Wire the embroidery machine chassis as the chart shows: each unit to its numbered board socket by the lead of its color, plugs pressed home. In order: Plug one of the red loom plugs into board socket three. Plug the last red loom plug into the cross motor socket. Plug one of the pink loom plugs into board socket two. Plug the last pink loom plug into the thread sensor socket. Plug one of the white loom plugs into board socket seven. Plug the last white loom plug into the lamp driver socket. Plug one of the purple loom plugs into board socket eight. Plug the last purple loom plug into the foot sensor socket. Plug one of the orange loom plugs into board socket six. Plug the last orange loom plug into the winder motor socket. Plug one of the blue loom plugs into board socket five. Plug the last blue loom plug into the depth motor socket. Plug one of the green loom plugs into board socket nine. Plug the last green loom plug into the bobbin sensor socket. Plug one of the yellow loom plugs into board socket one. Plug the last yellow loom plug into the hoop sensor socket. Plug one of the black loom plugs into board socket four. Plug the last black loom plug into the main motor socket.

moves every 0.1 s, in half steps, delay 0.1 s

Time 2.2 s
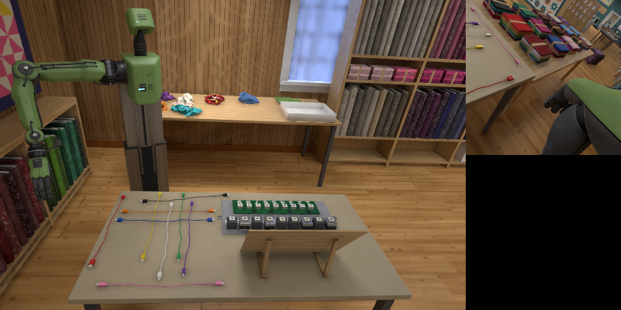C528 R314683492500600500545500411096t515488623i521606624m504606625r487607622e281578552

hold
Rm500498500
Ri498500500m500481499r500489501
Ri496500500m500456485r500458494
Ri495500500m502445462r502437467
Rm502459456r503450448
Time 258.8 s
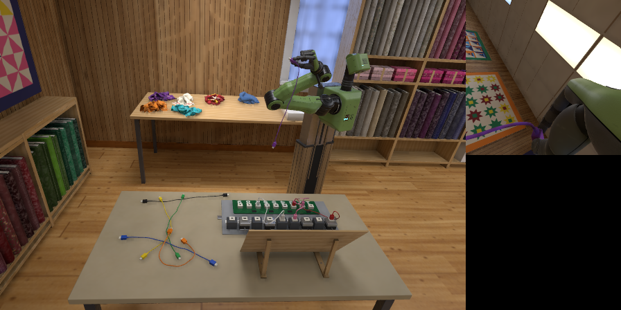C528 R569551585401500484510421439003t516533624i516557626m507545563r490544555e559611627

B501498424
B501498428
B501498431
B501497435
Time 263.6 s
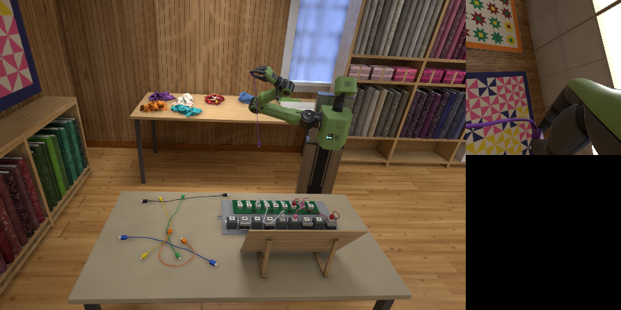C528 R531583653408500539476421443003t516533624i516557626m507545563r490544555e544643695

hold
hold
hold
Rt501512497i502486495
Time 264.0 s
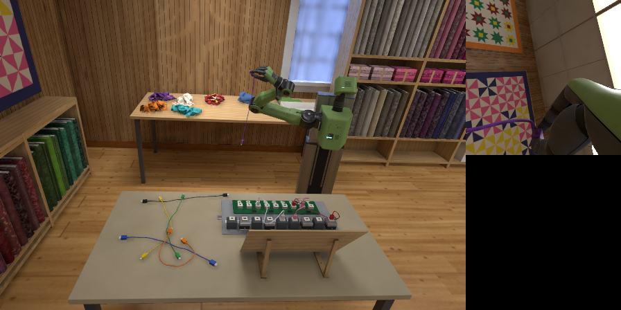C528 R531583653408500539476421443003t516533624i516557626m507545563r490544555e545643695

hold
hold
hold
hold
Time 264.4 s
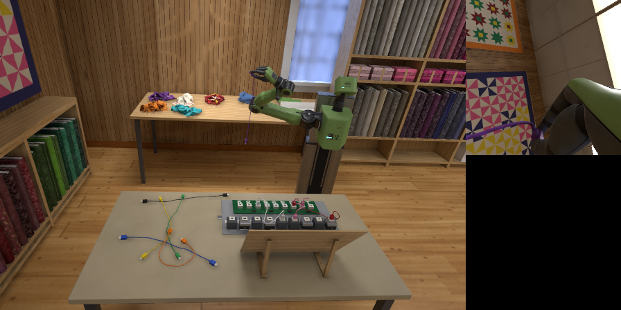C528 R531583653408500539476421443003t516532624i517556626m507545563r490544555e545643695

hold
hold
R497518473507498496500
R490540443514494492500
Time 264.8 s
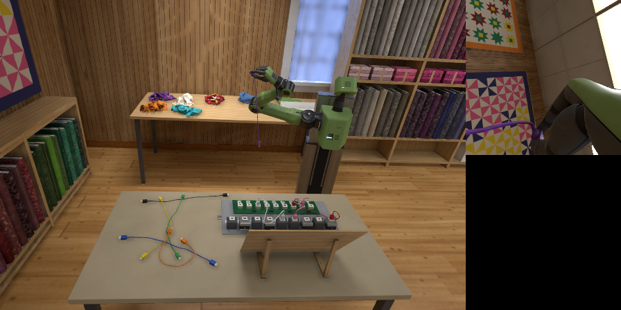C528 R531583653408500539476421443003t515532624i517556626m507545563r490544555e545643695

R485560420522492488500
R484574413526490487500
R486586415527490485500
R488596418529490484500
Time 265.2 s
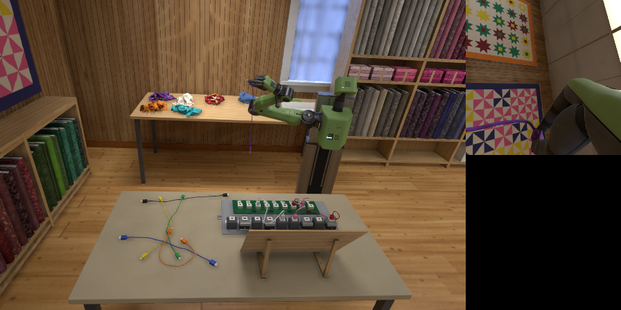C528 R528595637406501534474433431003t515532624i517556626m507545563r490544555e543646688

R491604423530492483500
R492610430529492481500
R495614439526492481500
R497618448526492481500
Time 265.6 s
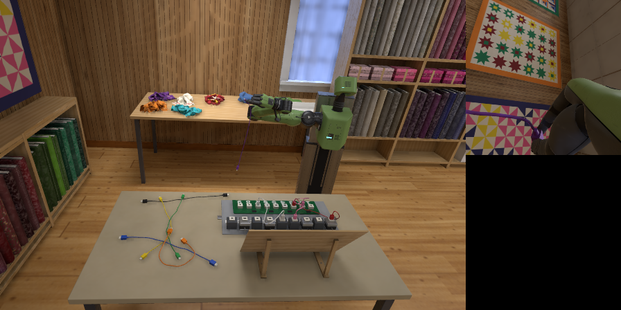C528 R526618621405506530471453416003t515532624i517556626m507545563r490544555e541654682

R503620456526492481500t503513496i502488495
R505624462525492480500
R509624469519492477500
R513624476515492475500
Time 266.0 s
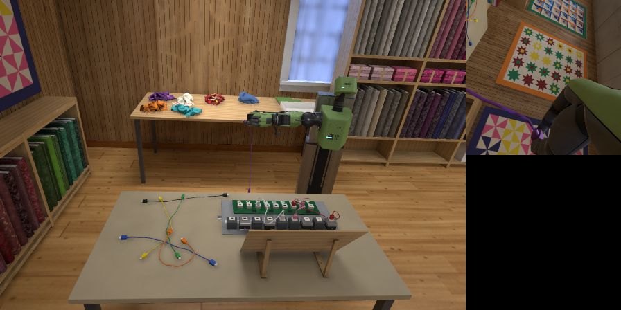C528 R526645611404513526471475408003t516532624i517556625m507545563r490544555e542663679

R519624479509492472500
R525622482501492469500
R533612477486492464500
R538596470473492462500
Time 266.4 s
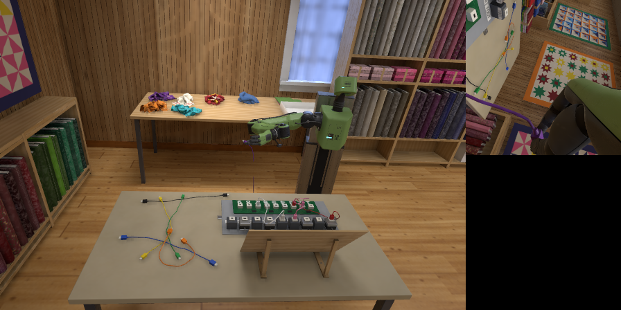C528 R529673606407530523473487405003t517532624i517556625m507545563r490544555e544677679

R539562463463494464500
R537532457456496465500
R533514453453498467500
R524504453451500469500
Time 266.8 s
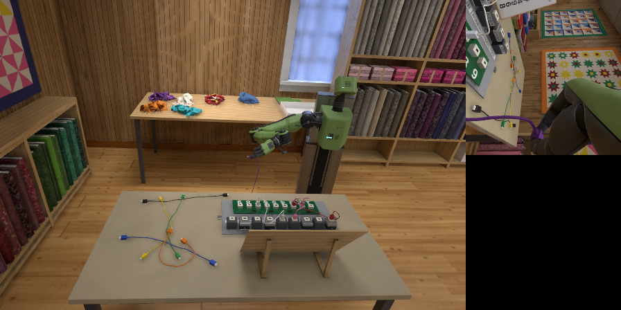C528 R538688598419558506471470409003t517532624i517556625m507545563r490544555e549691677

R517500454453504467500
R511500454454506466500
R504500452456508465500
R496502452459512465500t501513496
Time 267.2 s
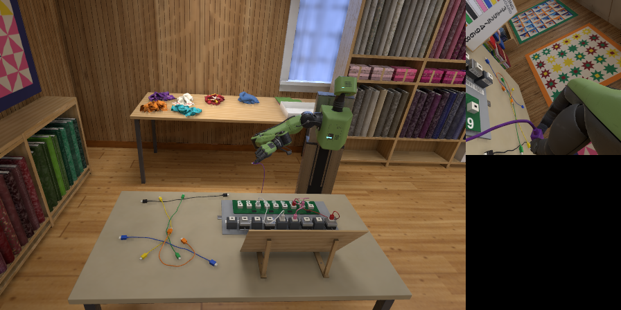C528 R542690587436575484458449425003t517532624i517556625m507545563r490544555e553699672

R489504453460516463500
R483506453462518462500
R477510453463520461500
R473514454466522461500
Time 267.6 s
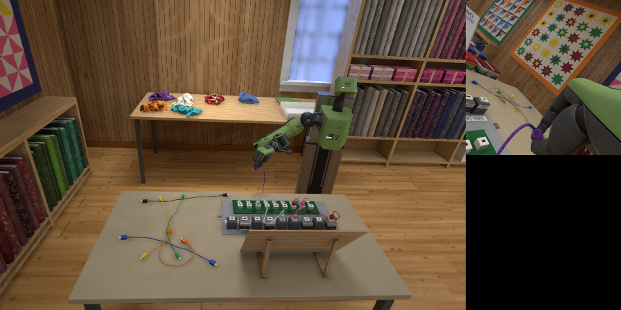C528 R541691575456583466435444448003t516532624i517556625m507545563r490544555e558705664

R470518454467524459500
R472522452469524461500
R475526450470524459500
R476532448472526458500
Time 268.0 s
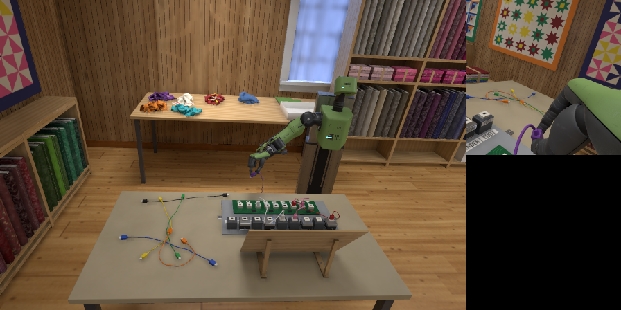C528 R536695564474584451413458474003t516533624i517556625m507545563r490544555e563709655

R482542449472526458500
R487554452476522462500
R492566469484512474500
R496568487492504488500
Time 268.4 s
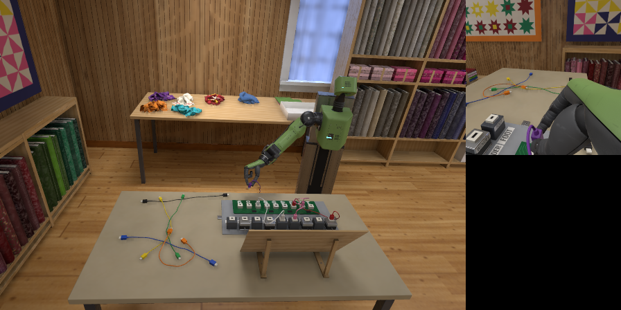C528 R533705552490578438401485497003t516533624i517556625m507545563r490544555e569711645

R500544500497500494500
hold
R500498500500500500500
R500498500
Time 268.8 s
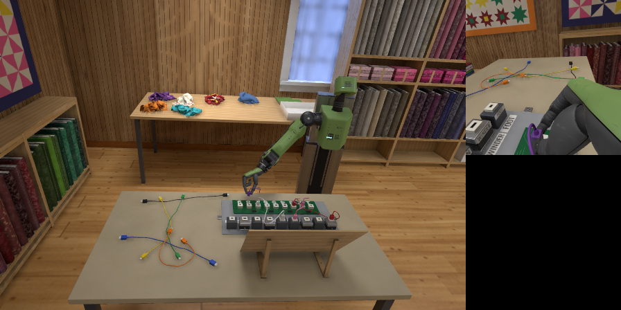C528 R532714550493576436400491500003t516533624i517556625m507545563r490544555e571714647

hold
hold
hold
hold
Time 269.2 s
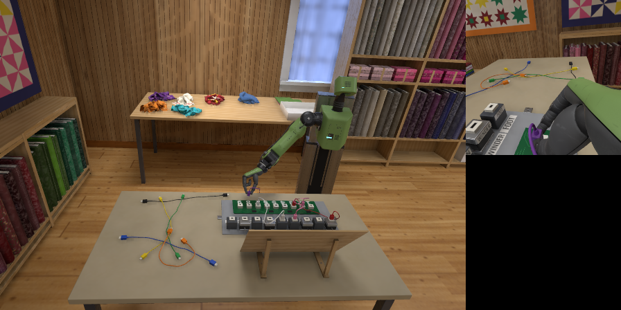C528 R532714550493576436400491500003t516533624i517556625m507545563r490544555e571714647

hold
hold
hold
hold
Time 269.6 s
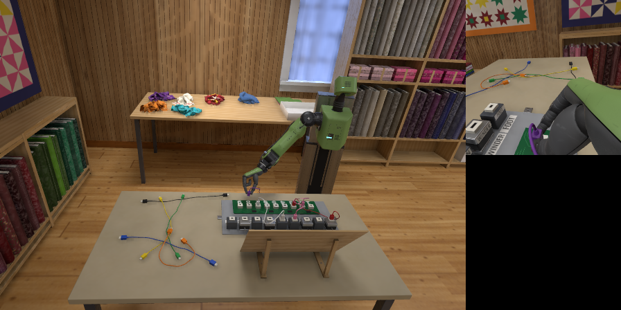C528 R532714550493576436400491500003t516533624i517556625m507545563r490544555e571714647

hold
Rt503514496i501488496
R500502503
R500512514507504496500
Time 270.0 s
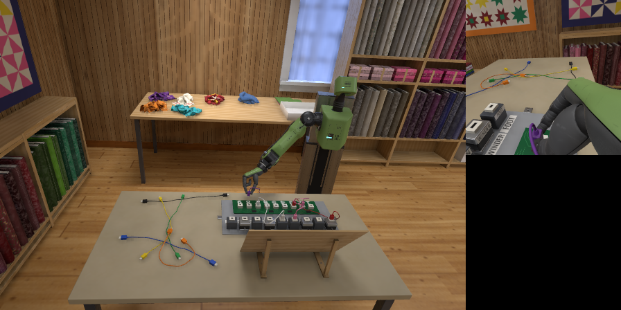C528 R532714550493576436400491500003t516533624i517556625m507545563r490544555e571714647

R499526531516510493500t500513496i502485495
R499546548522514491500
R497562558526516489500
R498558557526514489500
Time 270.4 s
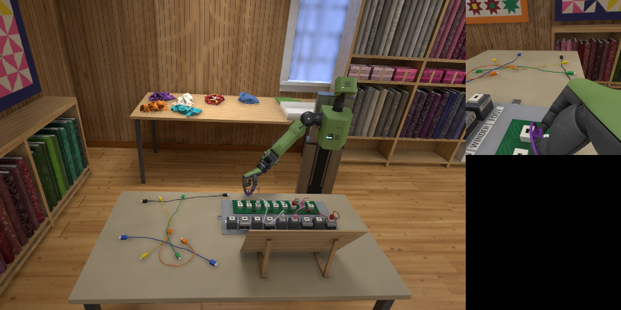C528 R532720557493583444400495506003t516533624i516557626m507545563r490544555e571715649

R500546547523512492500
R501524527513508496500
hold
hold
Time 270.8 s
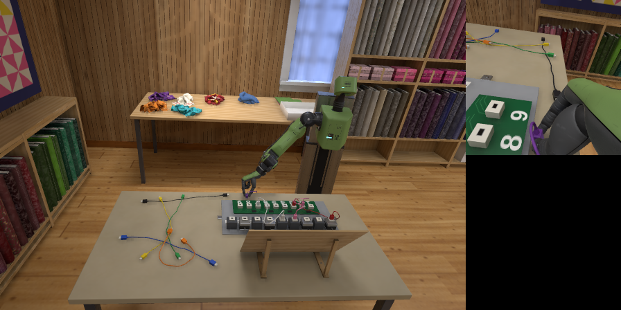C528 R532730567494590458401499514002t515533624i516557626m507545563r490544555e571716652

R500500500500500500500
hold
hold
hold
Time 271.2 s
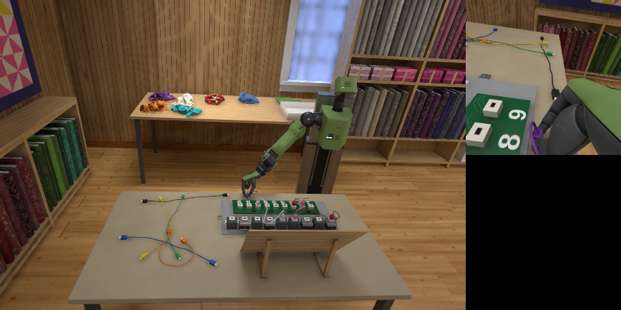C528 R532730567494590458401500514002t515533624i516557626m507545563r490544555e571716652

hold
R501492499e500492497
R501478499e500480497
R500466500e500466500
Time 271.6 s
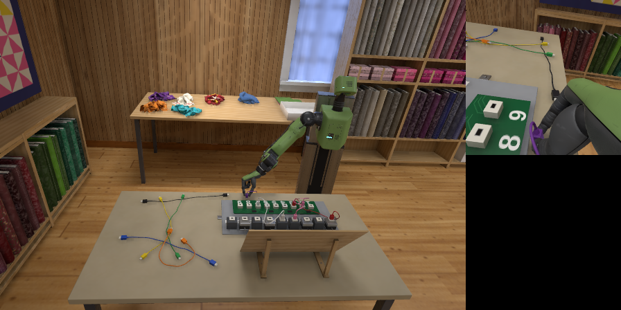C528 R532729567494590458401500514002t515533624i516557626m507545563r490544555e571716652

R500454500e499458499
R500448500e497456497
R500450500e497456497
R500458500e500458500
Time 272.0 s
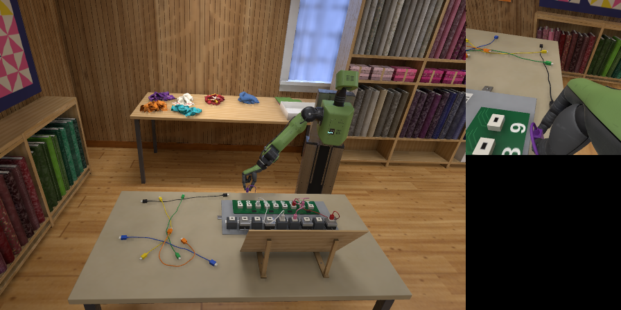C528 R532719567493590458401499514002t515533624i516557626m507545563r490544555e571707651

R501458501e500458500
R501458501e500458500
R500456500e500458500
R500458500e500458500
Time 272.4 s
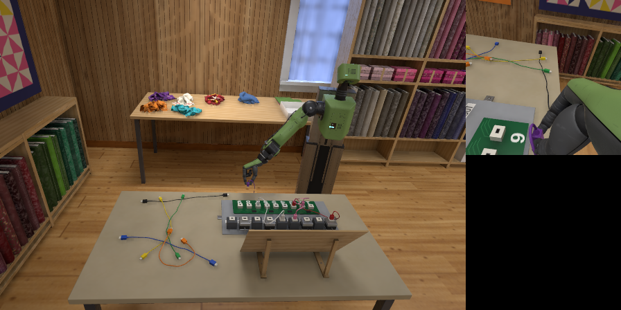C528 R532710567493590458401499514002t515533624i516557626m507545563r490544555e571698651

R500458500e500458500
R500458500e500458500
R500460500e501458501
R500470500e501462504
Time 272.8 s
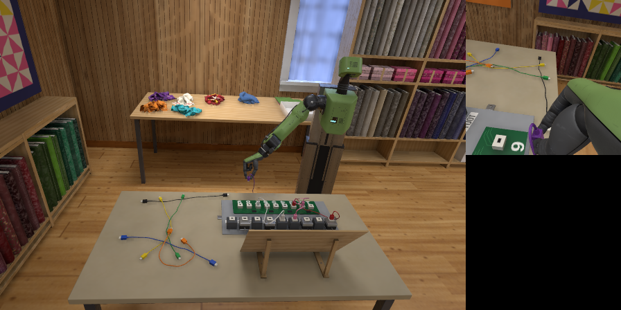C528 R532700567493590458401499514002t515533624i516557626m507545563r490544555e571688651

R501486501e501478504
hold
hold
hold
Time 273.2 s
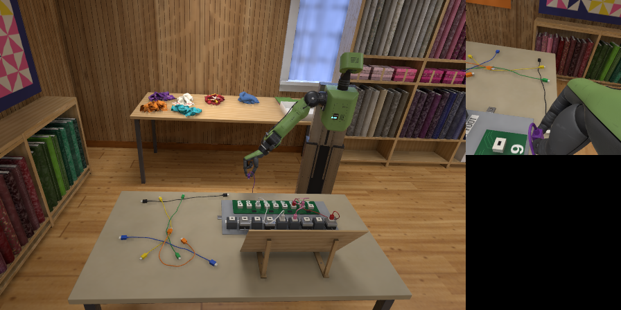C528 R532698567494590458401500514002t515533624i516557626m507545563r490544555e571683652

hold
R499500496
R496508476494496500500
R494520453487492498500
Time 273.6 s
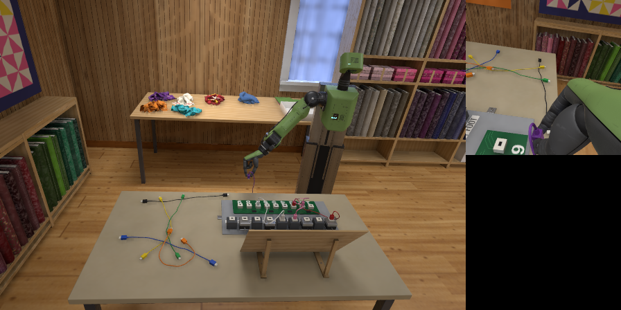C528 R531698566494590457401500514002t515533624i516557626m507545563r490544555e571683652

R493530435480488499500
R495534428476486501500
R502532449479484504500
R506530478484484507500
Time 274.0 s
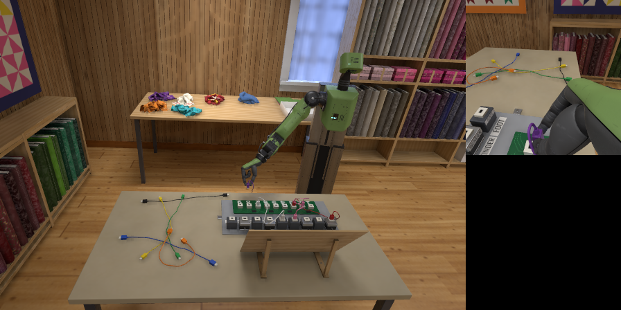C528 R531704552499583445400502504002t515533624i516557626m507545563r490544555e575685647

R506542495490490504500
R501550501496494498500
R500534500
R500512500
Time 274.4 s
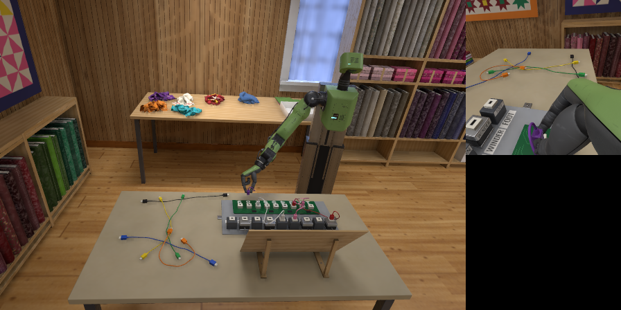C528 R531713551502580440400500497002t515533624i516557626m507545563r490544555e577687651

hold
hold
hold
hold
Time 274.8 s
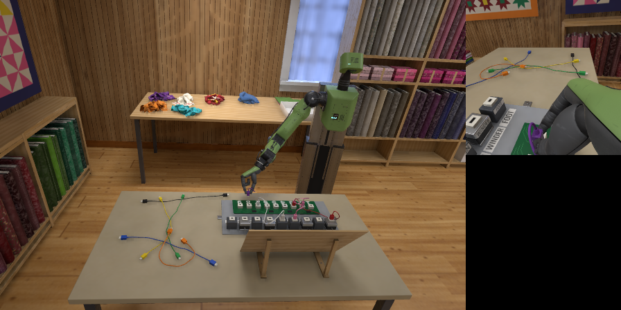C528 R531714550502580440400500497002t515533624i516557626m507545563r490544555e577688651

R501482518504504502500
R502464542510508505500
R505460567515512505500
R509464580518514505500
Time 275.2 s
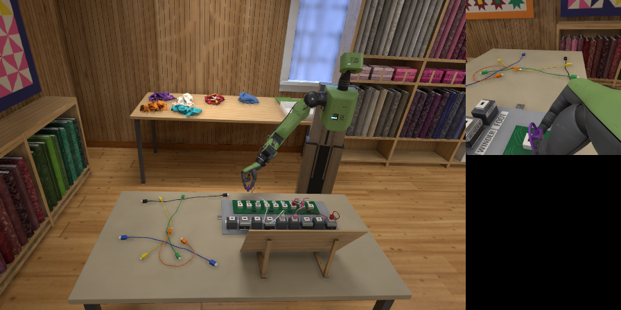C528 R531709557498583444400498501002t515533624i516557626m507545563r490544555e575687654

R512470574515512505500
R512476560514510503500
R509486533510506502500
R504496510
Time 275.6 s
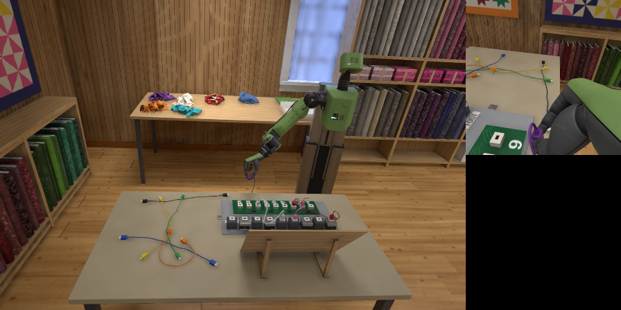C528 R533703572491588453401495509002t515533624i516557626m507545563r490544555e570685663

hold
hold
hold
hold
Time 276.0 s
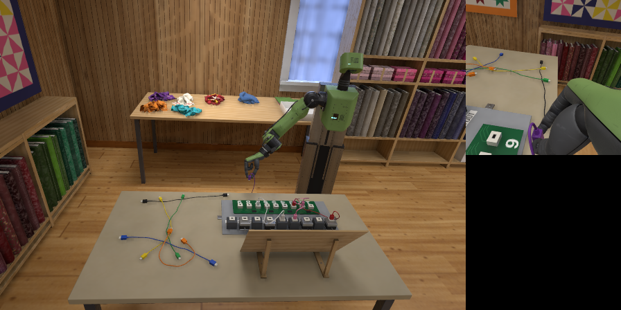C528 R533703572491588454401495509002t515533624i516557626m507545563r490544555e570685663

hold
hold
hold
B498500505
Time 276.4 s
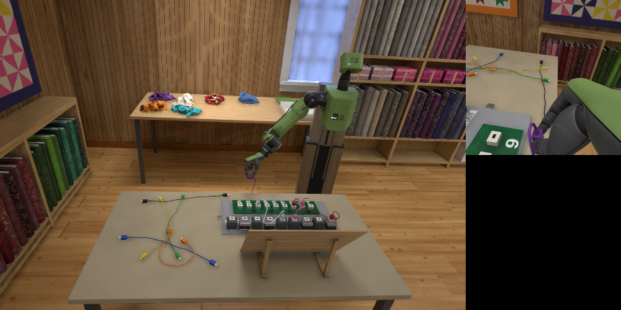C528 R533703572491588454401495509002t515533624i516557626m507545563r490544555e570685663

B492500518
B486500533
B484499538
B488500529
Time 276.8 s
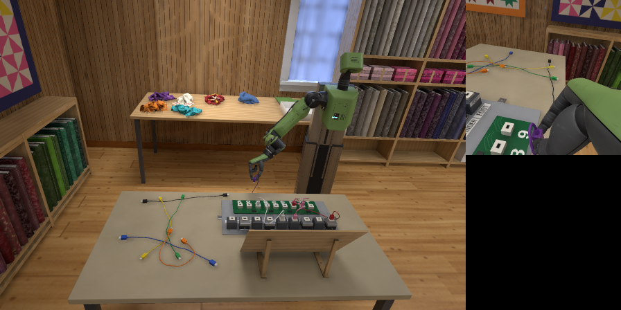C528 R542703567494588454400495503002t515533624i516557626m507545563r490544555e572685661

hold
hold
hold
hold
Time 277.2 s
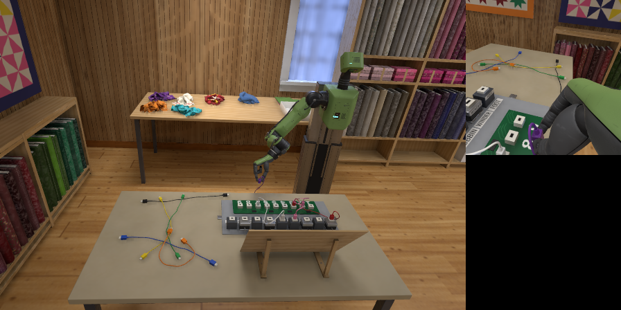C528 R546703565496588454400495499002t515533624i516557626m507545563r490544555e573685659

hold
hold
hold
hold
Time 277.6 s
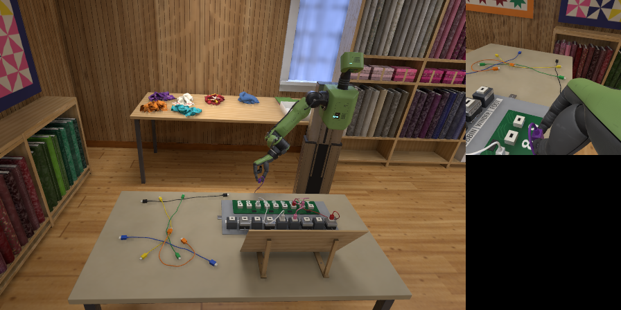C528 R546703565496588454400495499002t515533624i516557626m507545563r490544555e573685659

hold
hold
hold
hold
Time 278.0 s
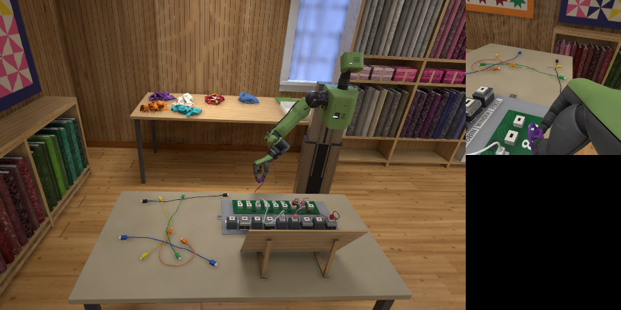C528 R546703565496588454400495499002t515533624i516557626m507545563r490544555e573685659

hold
R500504500
R500516500e500516500
R501532501e500534500
R500546500e500544500
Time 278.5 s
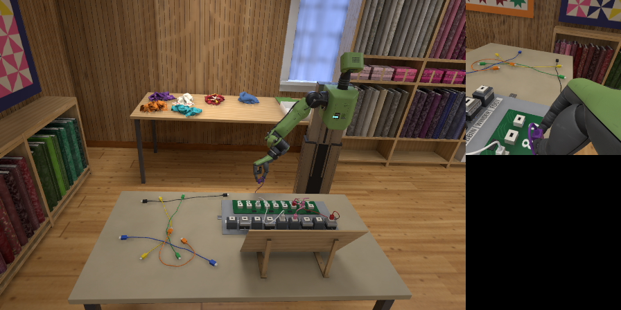C528 R546705565496588454400495499002t515533624i516557626m507545563r490544555e573686659

R500552497e501546501
R501552499e501546501
R503546500e501544501
R503542500e500544500
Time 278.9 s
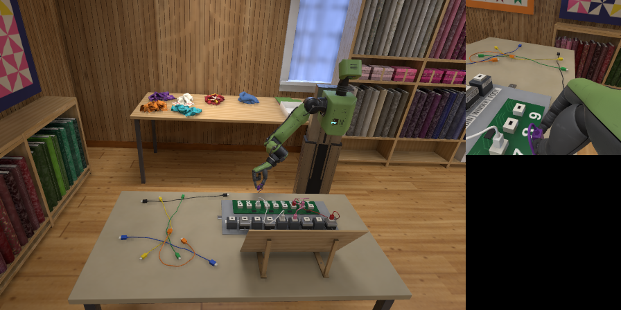C528 R546716565496589454400495499002t515533624i516557626m507545563r490544555e574697659

R500536500e499542499
R500524500e499532496
hold
hold
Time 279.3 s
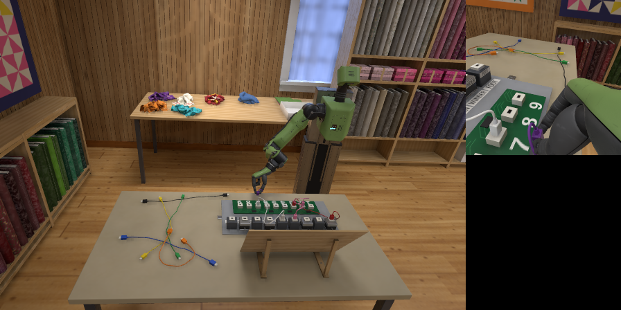C528 R546724565496588454400495499002t515533624i516557626m507545563r490544555e573705659

hold
hold
hold
hold
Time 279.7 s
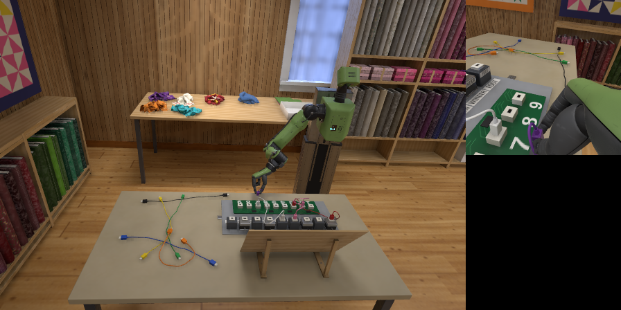C528 R546724565496588454400494499002t515533624i516557626m507545563r490544555e573706659

hold
hold
hold
hold
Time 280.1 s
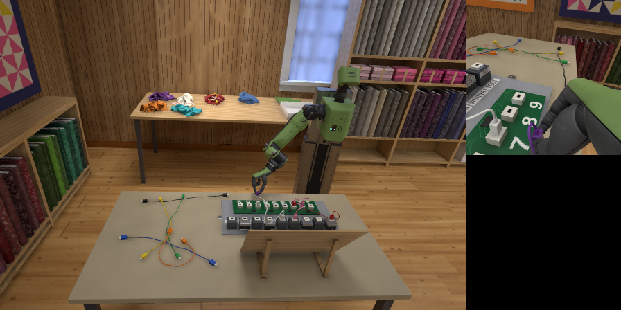C528 R546724565496588454400495499002t515533624i516557626m507545563r490544555e573706659

hold
hold
R477484499498502504500
R455466499498506510500
